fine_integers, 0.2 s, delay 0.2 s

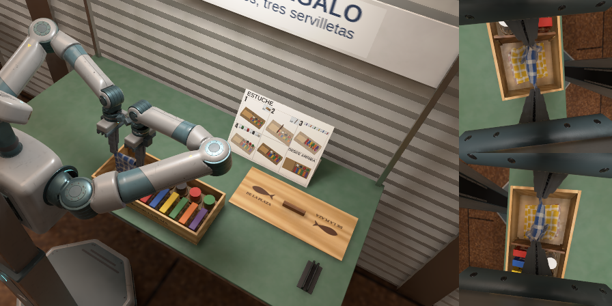R 392 -189 156, -16 0 -99, 99 -2 -16, 2. L 391 -57 157, -16 0 -99, -99 -4 16, 2. Base. Camera -308 -882 1390, 59 26 -77, 49 -87 8
39179,-18926,15573,-21615,-21143,1653,174,39137,-5727,15658,21787,-21021,-1794,178,0,0,0

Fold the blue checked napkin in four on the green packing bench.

38714,-18852,20908,-21542,-21073,1758,285,38656,-5599,20882,21720,-20956,-1928,283,0,0,0
